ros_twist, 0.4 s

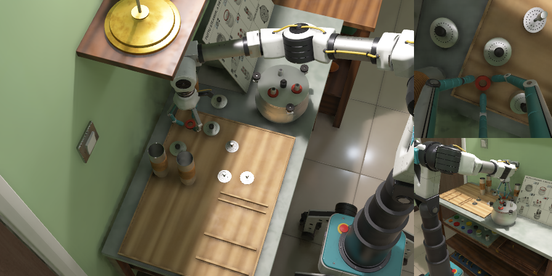R 704 -113 26, 0 0 -100, 13 99 0, 43, tips 0 -28 200, 24 14 200, -24 14 200. Base. Camera 292 788 1747, 17 -44 -88, -96 -29 -4

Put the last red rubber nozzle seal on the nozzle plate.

twist: {linear: {x: 0.000, y: 0.000, z: -0.006}, angular: {x: 0.00, y: 0.00, z: 0.00}}
gripper: {position: 0.013}
thumb: {thumb_x: 0.000, thumb_y: 0.023, thumb_z: -0.005}
index: {index_x: -0.024, index_y: -0.014, index_z: -0.005}
middle: {middle_x: 0.024, middle_y: -0.015, middle_z: -0.006}
cmd_vel: {linear: {x: 0.000, y: 0.000}, angular: {z: 0.000}}
